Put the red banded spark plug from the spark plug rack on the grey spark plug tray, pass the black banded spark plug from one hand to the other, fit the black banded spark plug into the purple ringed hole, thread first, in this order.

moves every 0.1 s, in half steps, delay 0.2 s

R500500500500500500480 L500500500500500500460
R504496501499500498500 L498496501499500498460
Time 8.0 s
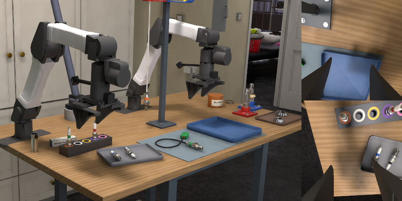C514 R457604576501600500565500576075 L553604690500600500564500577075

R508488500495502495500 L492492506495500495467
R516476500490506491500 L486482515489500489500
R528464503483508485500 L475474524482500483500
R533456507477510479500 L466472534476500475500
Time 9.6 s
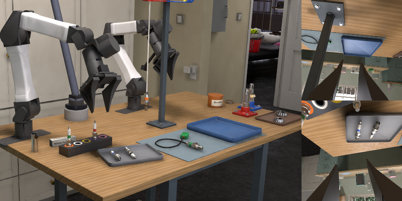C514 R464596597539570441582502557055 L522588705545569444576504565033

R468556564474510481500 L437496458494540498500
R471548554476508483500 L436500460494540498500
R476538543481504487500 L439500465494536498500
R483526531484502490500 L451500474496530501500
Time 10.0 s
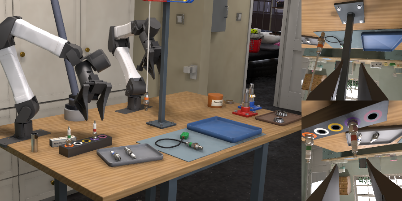C514 R458607609542554427586501551055 L510587698530565430590505543033

R492516523490500489500 L462498481498522501500
R498510516494500492500 L476498489498514499500
R502504509 L485498494498508499500
R507500506497500495500
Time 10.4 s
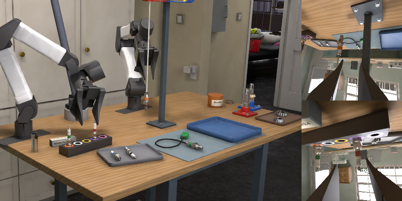C514 R455611613543547423587502550055 L503587694519564426595506530033

R508498502 L499498498500502500500
hold
hold
R502498501501500498481
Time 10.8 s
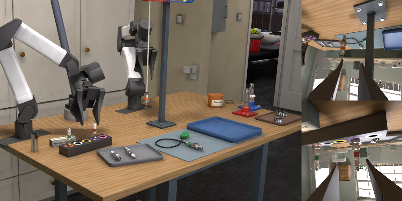C514 R455612614544546423587501550055 L502587694518564425596506527033

R504500499
R507502498501500496500
R509508496502500494500
R510512494502500492500
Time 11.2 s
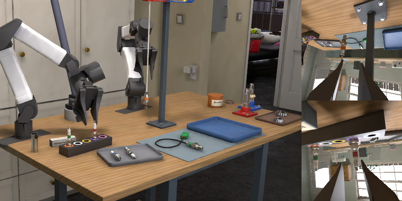C514 R456612614544545423587500550036 L502587694518564425596506527033

R512514493505500491500
R514512493505502491500
R514512495504502493500
R509510496503500495500
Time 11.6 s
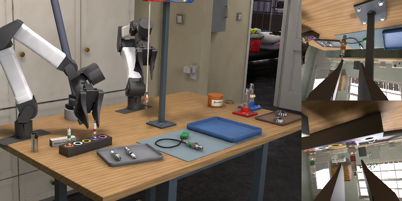C514 R458614613546544423587494549036 L502587694518564425596506527033

R507506498
R504504499
hold
hold
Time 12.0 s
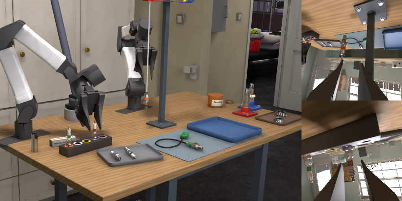C514 R459615612547544424587491549036 L502587694518564425596506527033

R500502500500500500464
hold
hold
hold
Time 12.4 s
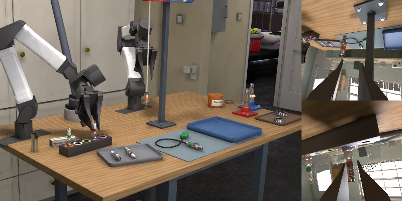C514 R459615612547544423587492549010 L502587694518564425596506527033

hold
R501496502
R501492502
R502484501
R502476501
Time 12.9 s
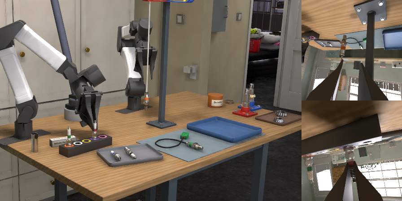C514 R459614612547544424587492549009 L502587694518564425596506527033

R502468501
R502466501
R502470501
R500476500
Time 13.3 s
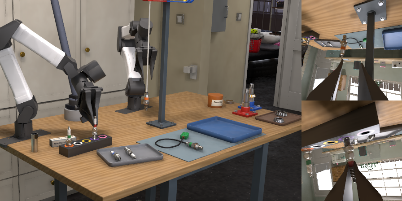C514 R459609612547544424587492549009 L502587694518564425596506527033

R500484500
R501490498
hold
hold
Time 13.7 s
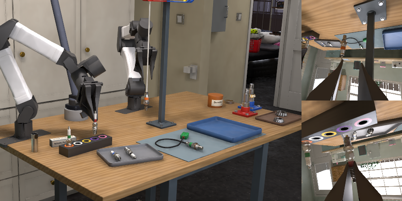C514 R459606612547544424587491549009 L502587694518564425596506527033

hold
R504496499504502501500 L491498495498506499500
R512496495510502503500 L482496491498510499500
R522494489520504503500 L466494480499518504500
R527494484529504506500 L451490468498526508500
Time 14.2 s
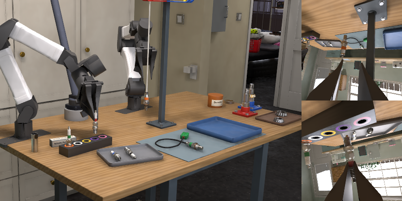C514 R460606612547545424587491549009 L501586693516564425597506526033

R536492483535504507500 L436484452501532513500
R541492480539506508500 L427480439504534518500
R544496477542506507500 L423478432504534522500
R544500477544508508500 L424482430508532523500
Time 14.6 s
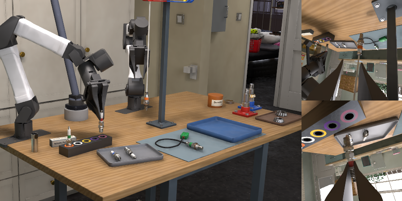C514 R467604608543563435588485544009 L489584685497564423599513506033

R543504478544508508500 L431484434508528523500
R543506480544508508500 L439488440507522519500
R541508480545508508500 L454494455507516514500
R539510479545508510500 L469498469505510512500
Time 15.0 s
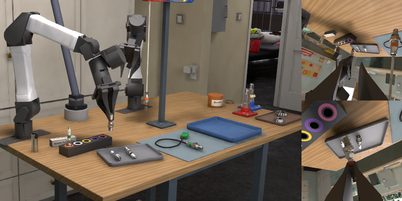C514 R476605604538580454591478536009 L476581673474566429596527489033

R538512481545508510500 L482500483
R540516482543508510500 L490500491501504504500
R542520482543506510500
R540522482543506510500
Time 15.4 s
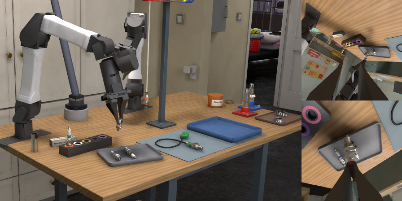C514 R482607601532591474593475527009 L472581669468566432594532486033

R540526484545506510500
R542530484545506510500
R543534485545506510500
R541536486543506510500
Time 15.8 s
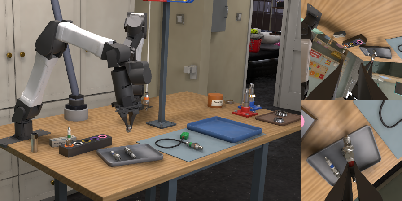C514 R491612597526597503595474516009 L472581669467566433594532485033

R536536489539506508500
R532536490537506508500
R524534494531504506500
R517532498523502506500
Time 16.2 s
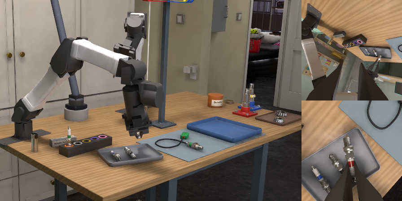C514 R498618594522595523597476507009 L472581669467566433594532485033

R510528501515502504500
R506522502
R501514502
R502504499
